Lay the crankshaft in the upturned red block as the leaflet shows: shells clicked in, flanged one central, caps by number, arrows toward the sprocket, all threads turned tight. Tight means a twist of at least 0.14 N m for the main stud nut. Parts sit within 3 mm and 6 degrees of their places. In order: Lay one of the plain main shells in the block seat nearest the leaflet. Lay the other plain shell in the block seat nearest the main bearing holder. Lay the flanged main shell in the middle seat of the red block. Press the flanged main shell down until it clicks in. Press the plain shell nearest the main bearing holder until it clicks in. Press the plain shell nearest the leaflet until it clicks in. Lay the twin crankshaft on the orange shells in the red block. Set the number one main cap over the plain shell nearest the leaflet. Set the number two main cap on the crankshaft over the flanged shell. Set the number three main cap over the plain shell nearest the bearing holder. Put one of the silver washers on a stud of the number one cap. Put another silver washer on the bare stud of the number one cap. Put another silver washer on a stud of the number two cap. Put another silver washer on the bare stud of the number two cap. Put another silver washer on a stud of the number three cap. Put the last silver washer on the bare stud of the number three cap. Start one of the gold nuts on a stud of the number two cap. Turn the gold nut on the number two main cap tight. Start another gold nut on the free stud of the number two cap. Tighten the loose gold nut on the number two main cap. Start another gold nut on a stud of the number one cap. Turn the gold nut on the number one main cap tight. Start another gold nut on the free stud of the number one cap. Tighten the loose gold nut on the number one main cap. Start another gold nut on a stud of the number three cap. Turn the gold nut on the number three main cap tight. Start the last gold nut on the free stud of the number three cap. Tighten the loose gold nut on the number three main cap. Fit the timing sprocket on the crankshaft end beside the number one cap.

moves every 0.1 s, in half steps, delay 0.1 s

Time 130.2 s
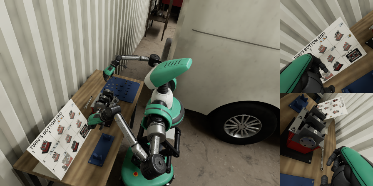C539 R461733566487599506446498416014t517526607i517566608m506544574r490540566l479539560e559688601 L464707413500600500597500476022t515479624i515427625m506457574r490460566l479461560e542691349

R487570575495524494500t500496500i500498500m501500500r499500500l500501500e498512501
R487568575496522495500t500501500m500500501l500501500e491518500
R487570575497522493500t501504500m500500501r500500501l500500501e488518497
R486566573497522495500
R487568570496520495500t501504498i501495498m500500499r500500499l500500499
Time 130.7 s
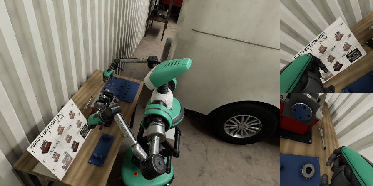C539 R457752586495600503429499430011t517528607i517565608m506543575r490540566l479539560e558693600 L464707413499600500597500476022t515479624i515427625m506457574r490460566l479461560e542691349

R487570566496518495500t501508496i502490495m500500497r500500497l501500497
R490566549498514496500t500501500i500499500m500500499r500501500l501500500
R494560529499510498500i499504502m500500501r500500501l500500501
R498548514
R500536504r500500501
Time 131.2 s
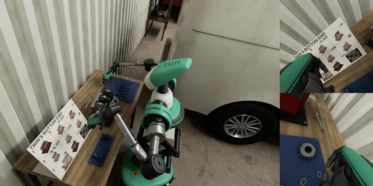C539 R455770600499600500420499440007t518531606i518562607m506543574r490540566l479539559e551700598 L464707413500600500597500476022t515479624i515427625m506457574r490460566l479461560e542691349

R500518500
hold
hold
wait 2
R500512500499500498500
R500526500e488504494
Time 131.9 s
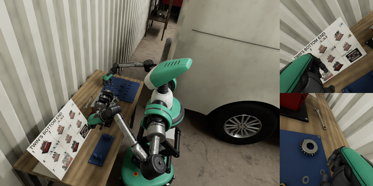C539 R455774600499600500420499440008t518530606i518564608m506543574r490540566l478539560e550702598 L464707413500600500597500476022t515479624i515427625m506457574r490460566l479461560e542691349

R499528498
R500520500502500499500
R500512500
hold
hold
